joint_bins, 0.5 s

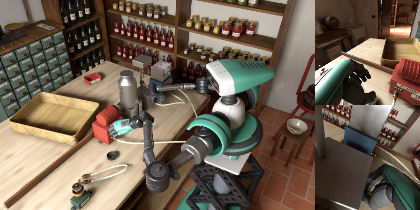R joints 74 21 -72 68 32 -108 137, 617 -192 48, 25 1 -97, -5 -100 -2, 13, tips 15 29 125, 22 57 126, 6 57 126, -12 54 122, -28 54 110. L joints 78 83 -68 134 38 -78 116, 506 302 221, 50 -23 -84, -60 -78 -15, 32, tips 15 -23 125, 21 -70 125, 4 -70 125, -12 -70 122, -27 -73 109. Torso joints 248. Base. Camera -260 1035 1192, 45 -65 -61, -82 -57 0

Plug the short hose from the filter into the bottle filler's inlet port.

130 122 128 115 127 133 124 1 128 129 128 128 128 128 128 127 128 128 128 128 128 128 128 128 126 128 126 128 128 128 85 128 128 128 128 128 128 128 128 128 128 128 128 128 128 128 128 128 128 128
